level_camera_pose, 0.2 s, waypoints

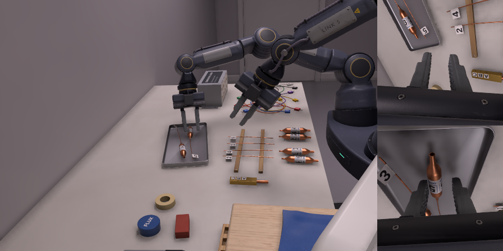R -34 488 1092, 2 90 -43, 100 -1 4, 33. L 107 377 885, -54 83 13, 70 53 -48, 24. Camera 517, -4 40 92, 100 9 0
R491622523502590457600499504033 L527594471446583513570553452024

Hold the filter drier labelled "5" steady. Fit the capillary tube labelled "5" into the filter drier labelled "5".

R494617523
